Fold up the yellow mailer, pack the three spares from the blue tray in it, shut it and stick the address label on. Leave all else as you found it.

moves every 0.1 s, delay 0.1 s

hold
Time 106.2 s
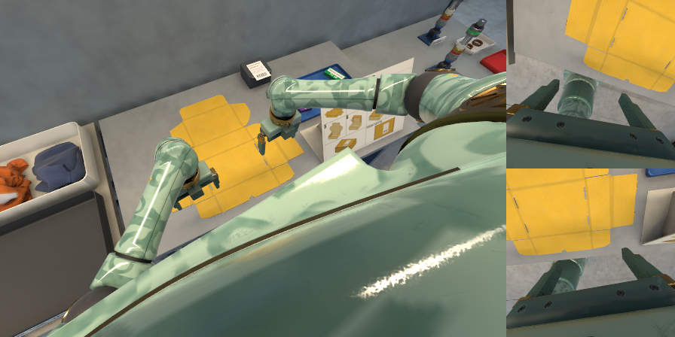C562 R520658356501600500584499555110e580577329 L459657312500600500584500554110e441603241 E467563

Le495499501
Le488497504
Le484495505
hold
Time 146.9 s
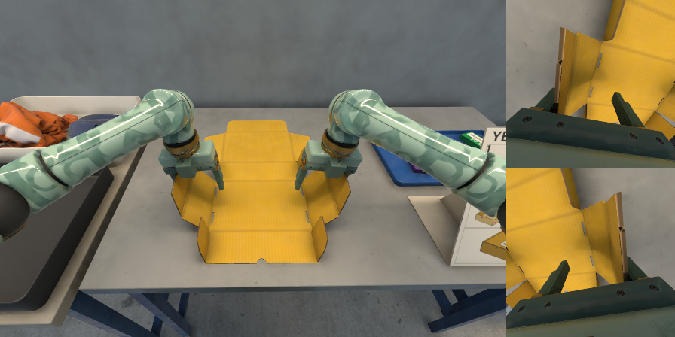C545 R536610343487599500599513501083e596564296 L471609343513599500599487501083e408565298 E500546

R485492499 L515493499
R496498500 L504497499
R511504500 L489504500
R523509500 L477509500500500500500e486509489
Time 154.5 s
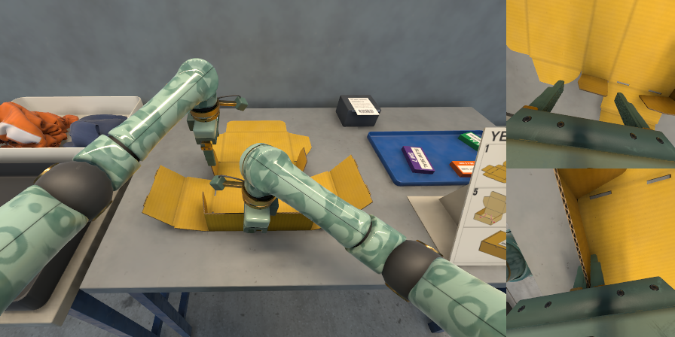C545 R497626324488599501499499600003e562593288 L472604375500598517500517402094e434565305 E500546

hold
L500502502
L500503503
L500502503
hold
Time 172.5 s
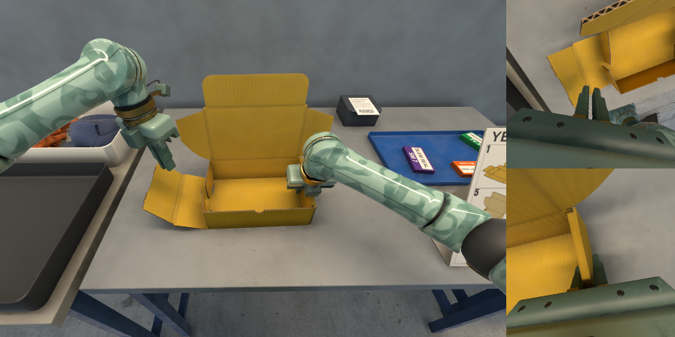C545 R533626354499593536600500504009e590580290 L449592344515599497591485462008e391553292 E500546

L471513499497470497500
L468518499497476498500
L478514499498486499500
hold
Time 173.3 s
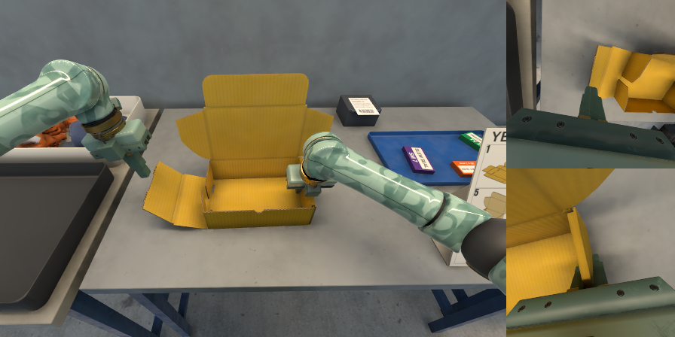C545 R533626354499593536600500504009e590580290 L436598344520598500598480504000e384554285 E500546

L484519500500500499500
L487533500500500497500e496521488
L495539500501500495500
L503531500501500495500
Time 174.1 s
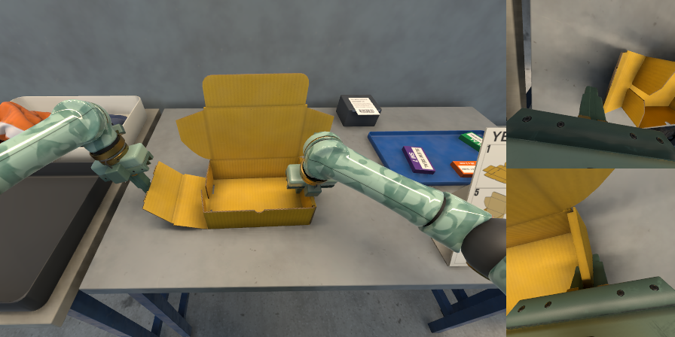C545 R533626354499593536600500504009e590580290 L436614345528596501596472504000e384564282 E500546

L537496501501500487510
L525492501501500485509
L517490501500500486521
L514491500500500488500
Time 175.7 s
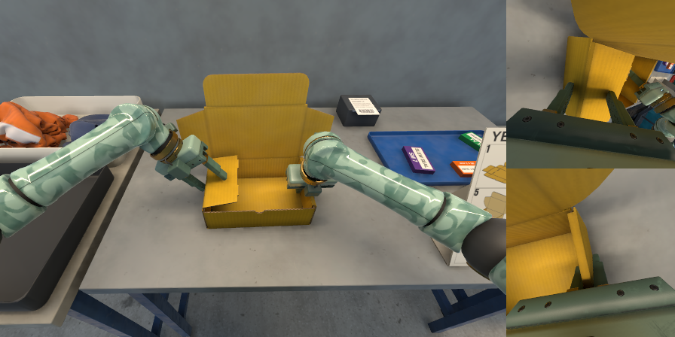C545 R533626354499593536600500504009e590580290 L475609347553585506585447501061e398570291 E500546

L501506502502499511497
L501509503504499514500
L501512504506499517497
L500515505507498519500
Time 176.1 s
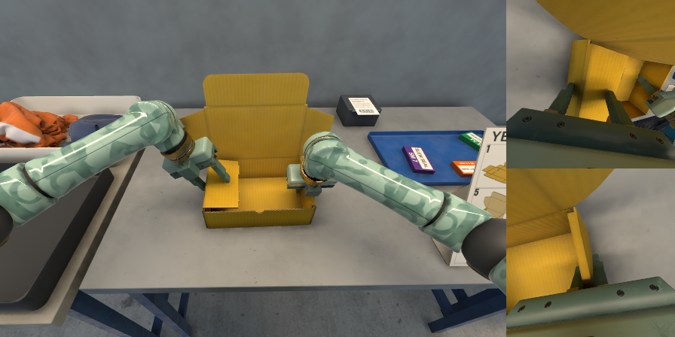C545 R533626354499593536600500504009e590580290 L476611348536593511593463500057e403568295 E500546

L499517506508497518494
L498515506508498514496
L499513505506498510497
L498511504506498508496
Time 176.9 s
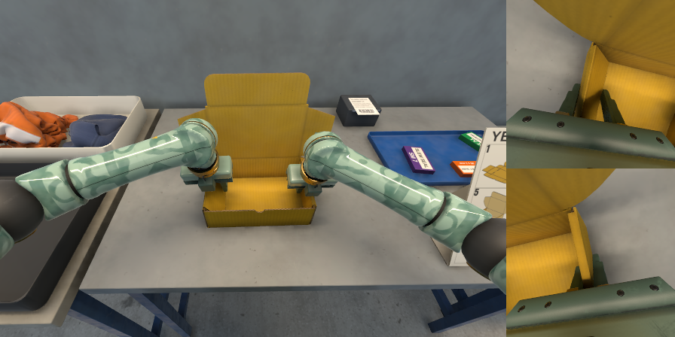C545 R534626354499593536600499503009e590580290 L474620352503595530600496503037e410568298 E500546

L493506503504499501490
L493507502
L494506502501499500491
L495505501500500500491
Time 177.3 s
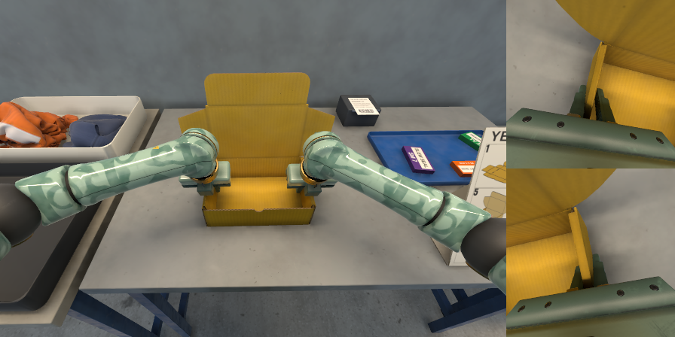C545 R533626355499593536600499503010e590580290 L471622353499593537600500504018e408569297 E500546

L497504501500500500493
L498504501500500500494
L498503501500499500495
L498503501500499500495
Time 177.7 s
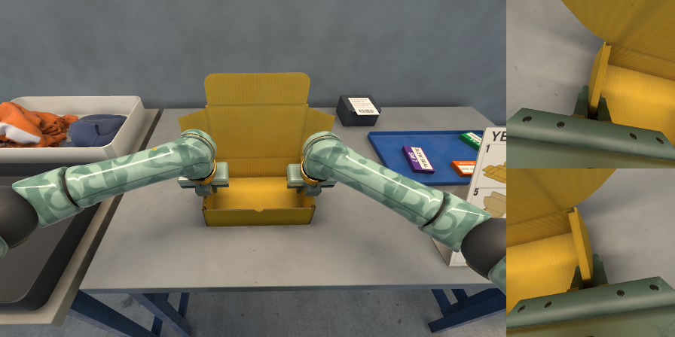C545 R534626355499593536600499503009e590580290 L471622353499593537600500503009e408569297 E500546

L499503501500499500495
hold
hold
hold
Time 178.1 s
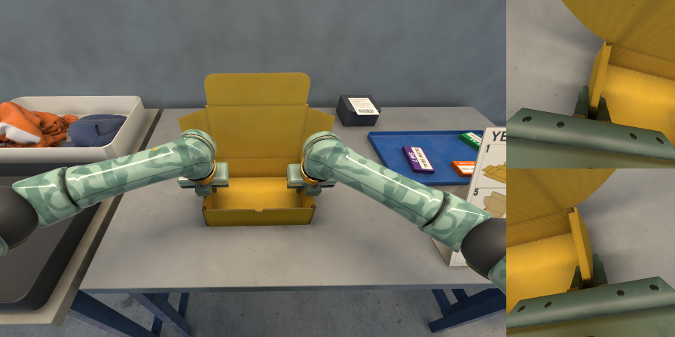C545 R534626355499593536600499503009e590580290 L470622353499593537600500503009e408569297 E500546

hold
hold
L500507504500500500500
L500511506500501500500
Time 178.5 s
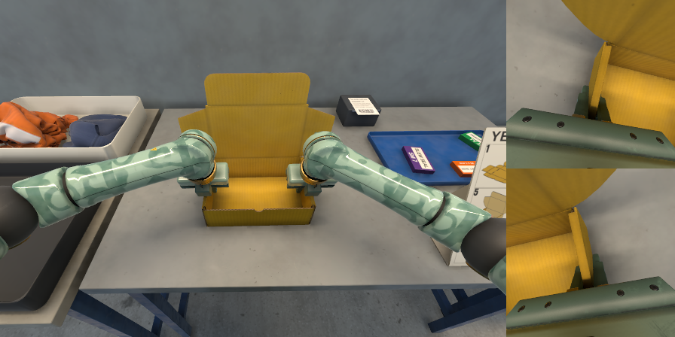C545 R534626354499593536600499503009e590580290 L470622353499593537600500503009e408569297 E500546

L500516506500501500500
L500520505
L500521504
L500520502499499499507
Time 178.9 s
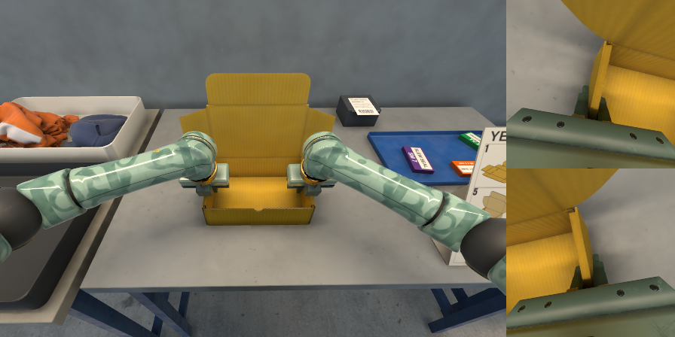C545 R534626355500593536600499503010e590580291 L471624355499592538600501501009e409570297 E500546

L500521502
L500521502
hold
L500517503501500500505
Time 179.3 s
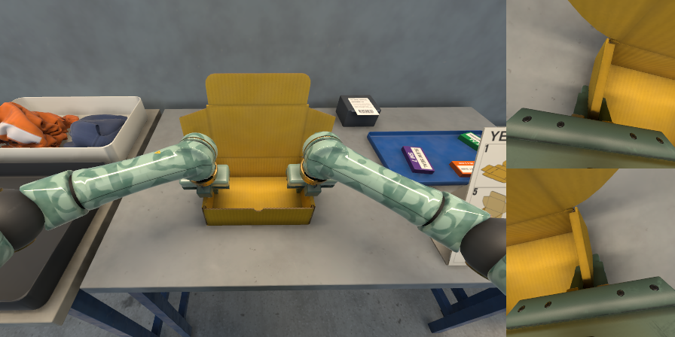C545 R534626355500593536600499503010e590580291 L471625355499593537600500502010e409571297 E500546

hold
hold
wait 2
R497497502501500501518 L500504504501501499519
R497489503500501501500 L501490503499501499500
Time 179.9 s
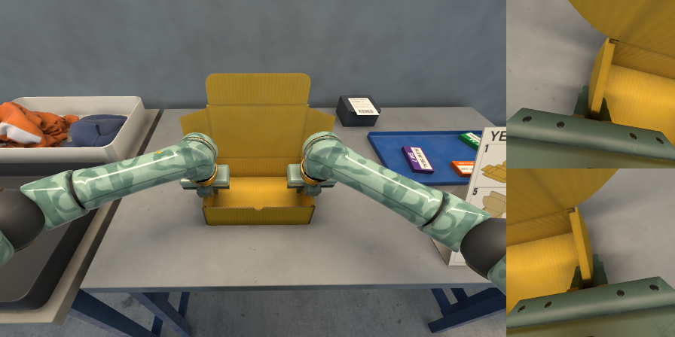C545 R534626355500593536600499502010e590580291 L471625355499593537600501501010e409571297 E500546

R498468495490502500500 L501467496490501499500
R501449482480501500500 L500445482480500500500
R505439474476501500500 L493439472475501500500
R512442473477502500506 L484446468477501499500
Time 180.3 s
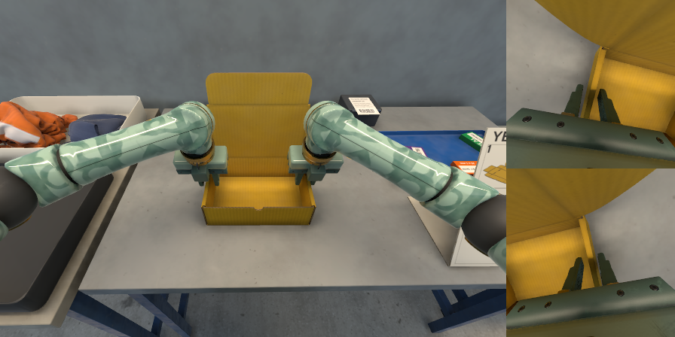C545 R533611350500598519600500500028e589573295 L470610350499598518600500501029e409563300 E500546

R526450473484506500500 L467463466485500499500
R540459471492511500504 L452481463493500500500
R548464469497513500500 L444491461
R550466469498514500504 L446494463
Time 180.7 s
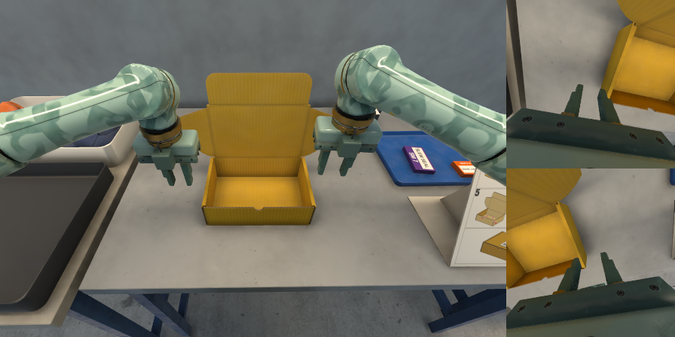C545 R545591339500600501599500489038e599554297 L455597336500600501600500500029e398550297 E500546

R550467470498514500500e543473468 L465497476e469499474
R550468471498514500505e538475465 L486499490
R552468471499513500500e536476461
R551468471499513499504
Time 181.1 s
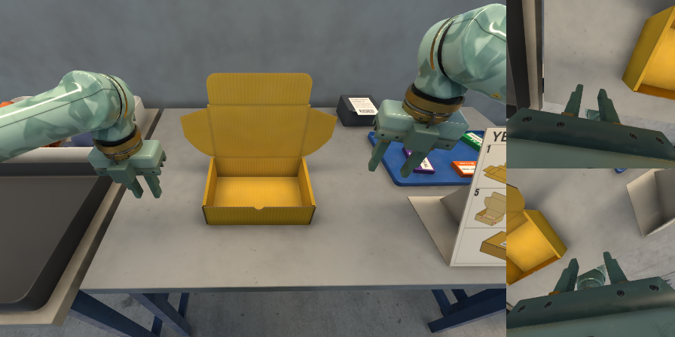C545 R568576326500600501595500468047e621540280 L443596328500600501600500500029e384549287 E500546

R550467470499514499500
R546468473499513500500
R530481482499508500500
R512493493
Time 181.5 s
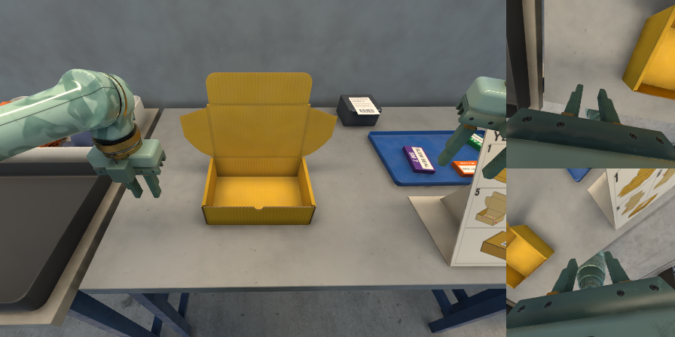C545 R586564316500600501588500453051e630533264 L443596328500600500600500500029e384549287 E500546

hold
hold
hold
hold
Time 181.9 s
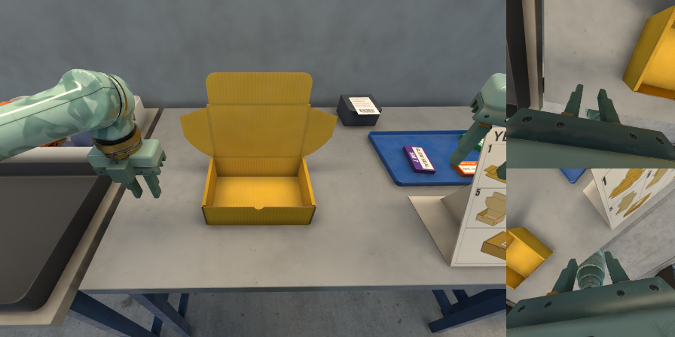C545 R586563315500600500588500453051e631533264 L444596328500600500600500500029e384549287 E500546

R501500498 L500499498
R501499498 L500498498
R501499498 L500498498
hold
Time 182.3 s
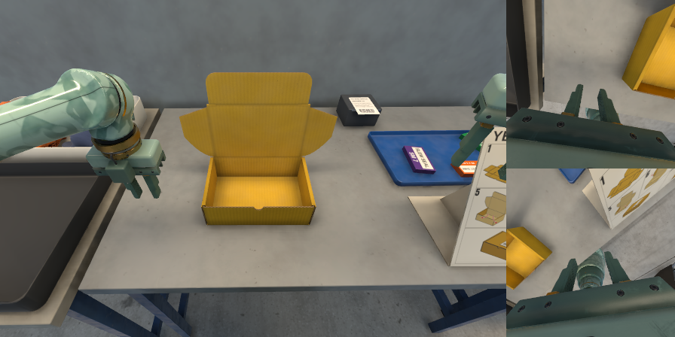C545 R587563315500600500588500453051e631533263 L444595327500600500600500500029e384549287 E500546

R500500499 L500500499
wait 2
B499497504
B498492511
B496485520
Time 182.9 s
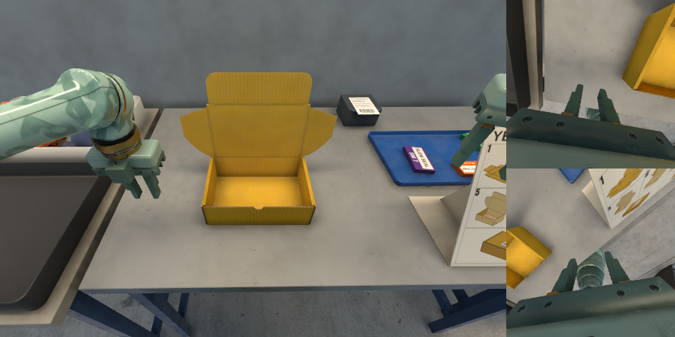C545 R587563314500600500588499453051e631533264 L444596327500600500600500500029e384548286 E500546

B495479528
B493474536
B492469543
B491464549
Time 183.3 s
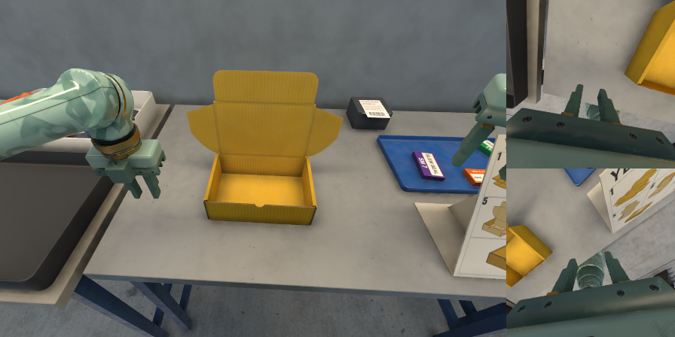C545 R587563314500600500588499453051e632533265 L444596327500600500600500500029e384548284 E500546

B491459554
B490455559
B490452564
B489450568
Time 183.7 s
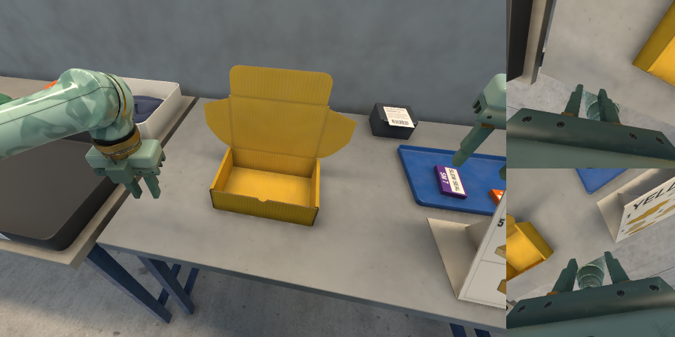C545 R587563314500600500588499453051e631533263 L444596327500600500600500500029e384548287 E500546

B489448570
B489448571
B489448571
B489448570
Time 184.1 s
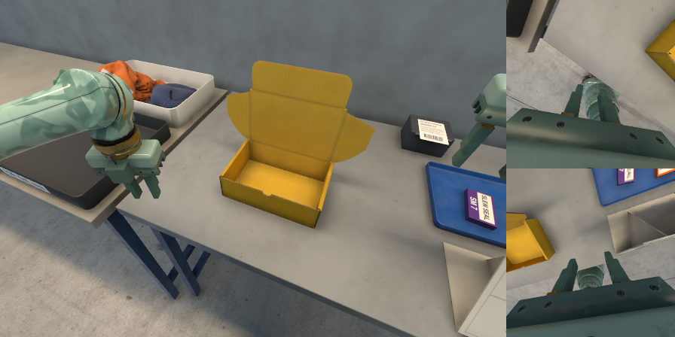C545 R587563315500600500588500453051e631533263 L444595327500600500600500500029e384548287 E500546

B489448569
B489451566
B489454561
B490457558
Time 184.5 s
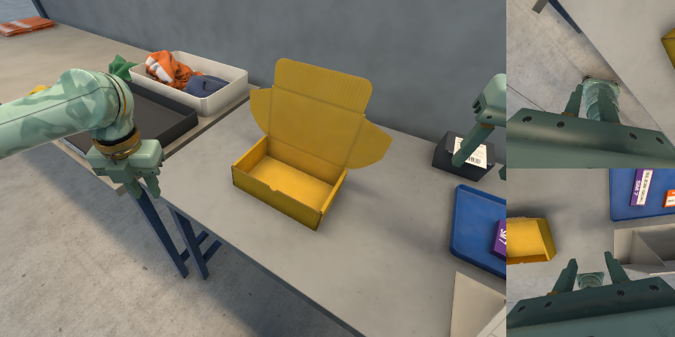C545 R587563315500600500588500453051e632533266 L443595327500600500600500500029e384548284 E500546

B491461553
B492466546
B493472538
B495477531
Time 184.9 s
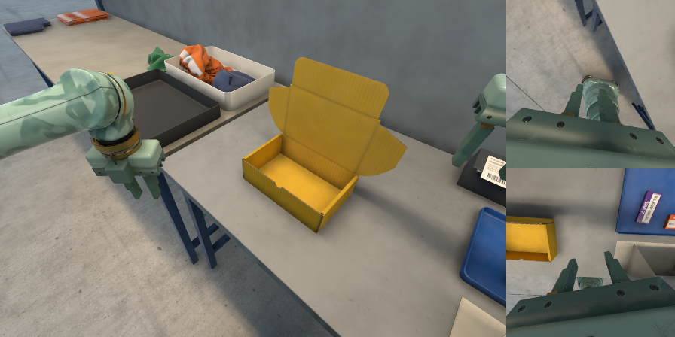C545 R587563314500600500588500453051e631533265 L444595327500600500600500500029e384548285 E500546

B496483523
B497489515
B498495507
hold
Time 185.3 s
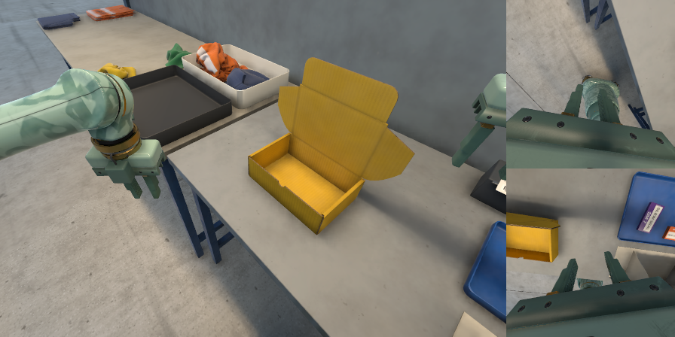C545 R587563314500600500588500453051e630533263 L443595327500600500600500500029e383548286 E500546

hold
hold
hold
hold
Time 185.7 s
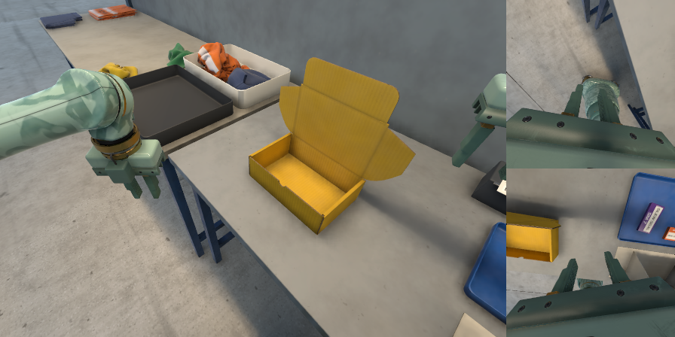C545 R587563314500600500588500453051e631533263 L444596327500600500600500500029e384548287 E500546

hold
R517517497503502504503
R534535494506504508504
R545544490507506510500
R545543489507507510503
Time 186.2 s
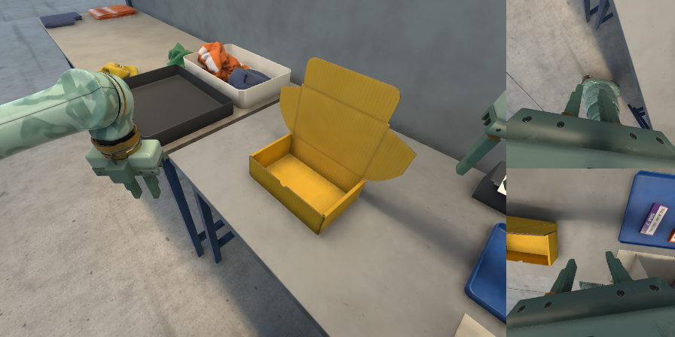C545 R596573313493600505586508449055e636537247 L444596327500600500600500500029e384548286 E500546

R542540488506508510500
R542540485506509510504
R543537479504511509500e499493455
R544535473501513506506
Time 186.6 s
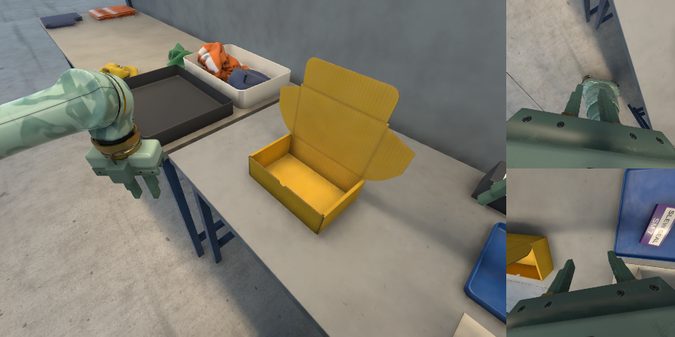C545 R611588308482597513578523442062e638535230 L444596327500600500600500500029e384548287 E500546

R544531466496516501500
R543528460491518494504
R545526459487518487500
R545525460485516483500
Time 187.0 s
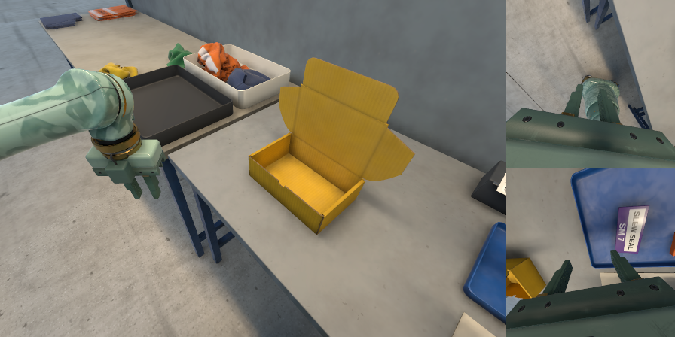C545 R630602295483598513563521425072e636532217 L444596327500600500600500500029e384549287 E500546

R529515475490510488500
R511505491
hold
hold
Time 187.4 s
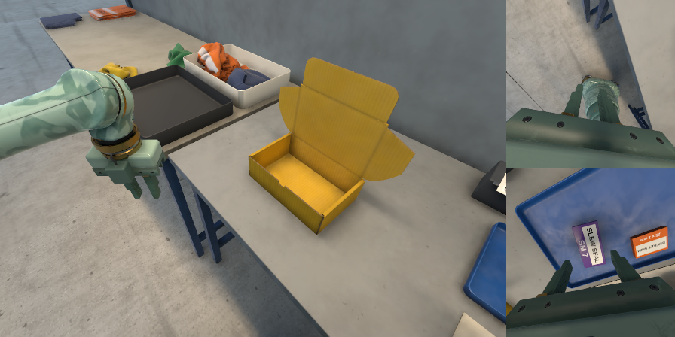C545 R642609283500600501552501415072e635530215 L444596327500600500600500500029e384549287 E500546

hold
hold
R499499501
hold
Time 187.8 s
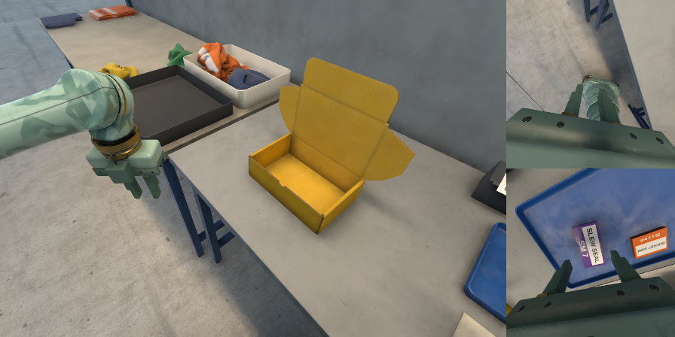C545 R642609284500600501552501415072e635530216 L444596327500600500600500500029e384549287 E500546

hold
R499500500
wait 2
R501521500499499500504
R502541499
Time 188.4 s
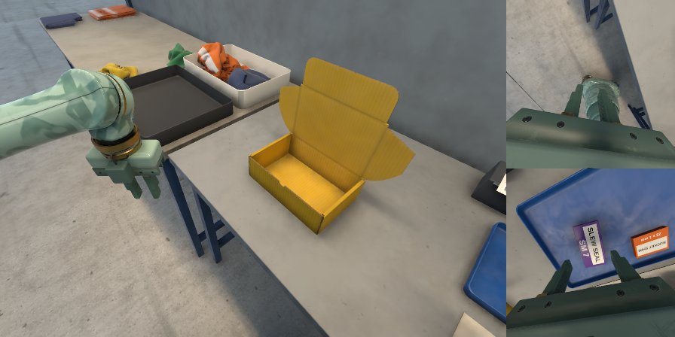C545 R642612284500600500553500415074e636530217 L444596327500600500600500500029e384549287 E500546

R502543499499499500500
R501533500500499500496
R500519500
R500509499501500499496
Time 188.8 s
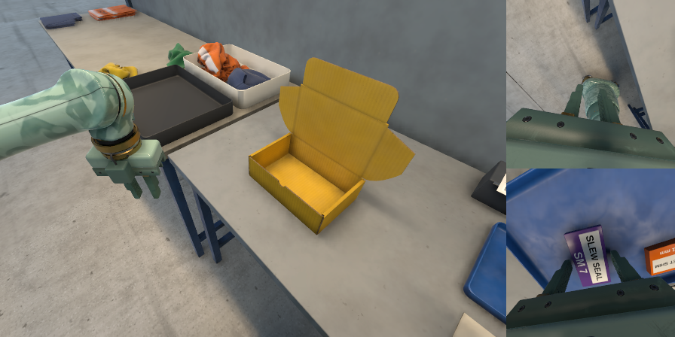C545 R643626284500600499554500416072e637533223 L444596327500600500600500500029e384549287 E500546

hold
R500500500500500500496
hold
R499500501500500500496
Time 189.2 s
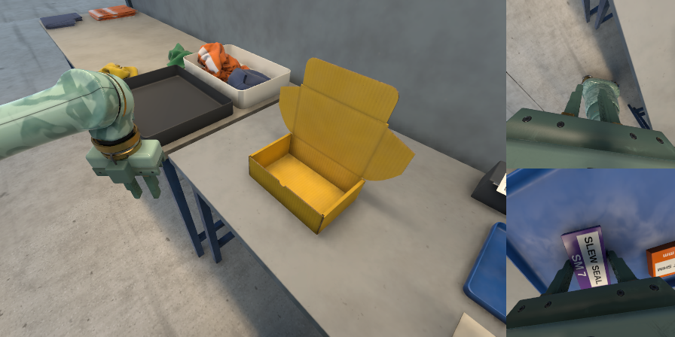C545 R643627284500600499554499416063e637534223 L444596327500600500600500500029e384549287 E500546

hold
R500500500500500500496
hold
R500496500500500500496e500503497
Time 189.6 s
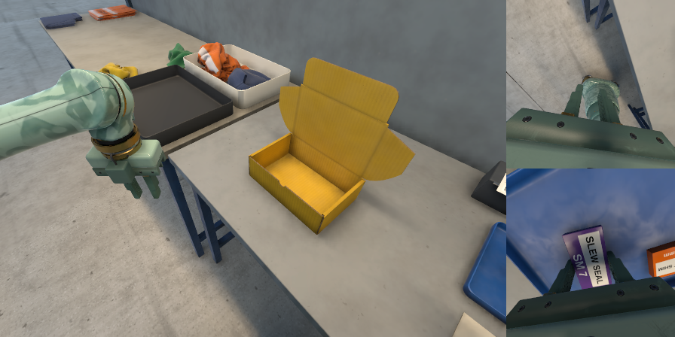C545 R643627284500600499554499416057e637534223 L444596327500600500600500500029e384549287 E500546

R499474501
R496452505502497501496
R485449519507489504505
R473457535511481508500
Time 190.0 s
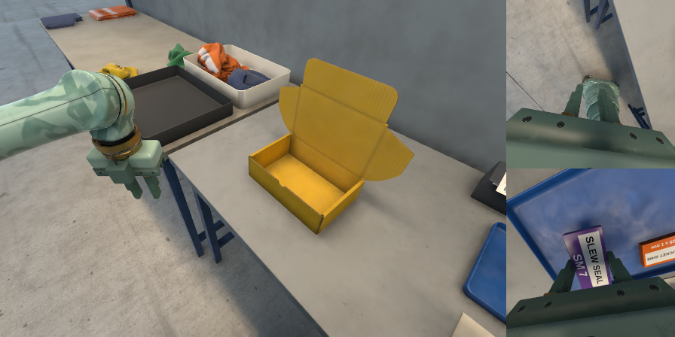C545 R641614286499600502557502418057e636533219 L444596327500600500600500500029e384549287 E500546

R464463542514476509500
R460465541515475508500
R456463536515475507500
R452462532514475506500e502508513
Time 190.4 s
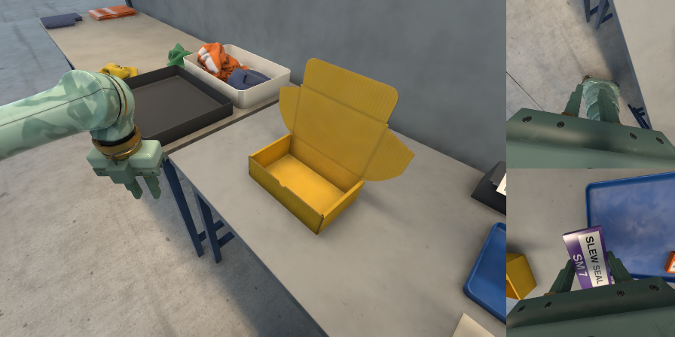C545 R626599303484597518579524444056e636533221 L444596327500600500600500500029e384549287 E500546

R451462528513476504500
R450462524513476503500
R448463520512477501500
R446465517511478499500
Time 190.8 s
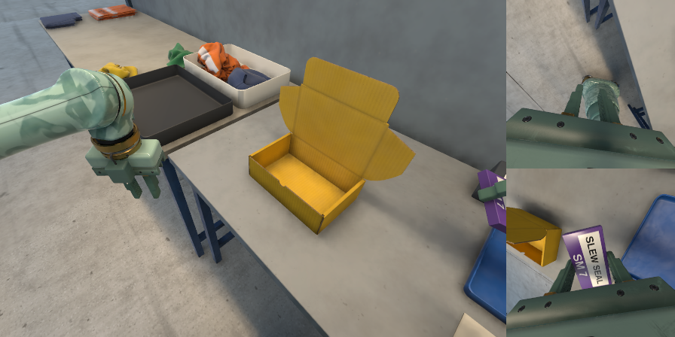C545 R603581315470591529592536484056e637535229 L444595327500600500600500500029e384548287 E500546

R445468516510479497500
R444471515509480496500
R442476515507481494500
R441481515506481492500e487500559
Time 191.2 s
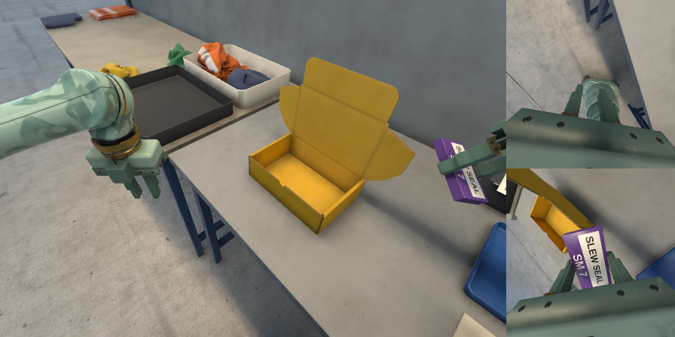C545 R582570321467589531594531513056e637537241 L444595327500600500600500500029e384548287 E500546

R442490517504482490500e480497564
R443497519502483489500
R445508522499484488500
R447517525497485487500
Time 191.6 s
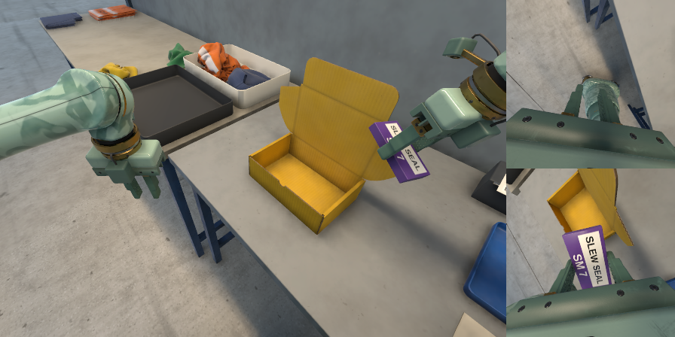C545 R555568330474593525590514541056e625536275 L444596327500600500600500500029e384548287 E500546

R452526528496486487500
R458533529494488487500
R463539530492490488500
R467542532491491489500
